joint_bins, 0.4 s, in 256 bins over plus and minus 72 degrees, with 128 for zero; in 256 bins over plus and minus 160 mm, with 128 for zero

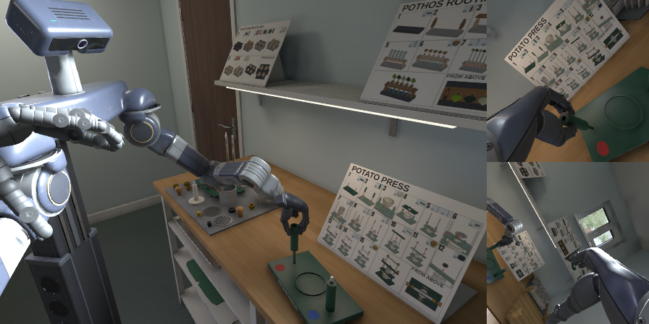R joints 81 70 -5 102 117 -102 -34, 321 -361 539, 67 23 -71, 36 73 58, 96, tips 15 -12 123, 21 106 124, 4 106 125, -13 107 122, -28 104 102. L joints 26 47 -65 92 8 -99 68, 549 151 144, -1 2 -100, -87 -50 -1, 16, tips 14 -31 124, 24 -61 125, 6 -62 125, -10 -43 56, -22 -42 51. Torso joints 708. Base. Camera 569 -629 675, -19 91 -37, 98 18 -6

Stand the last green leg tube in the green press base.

128 128 128 128 128 128 128 255 128 128 128 128 128 128 128 128 128 128 128 128 128 128 128 130 120 123 122 121 139 130 3 128 128 128 128 128 128 128 128 128 128 128 128 128 128 128 128 128 128 128
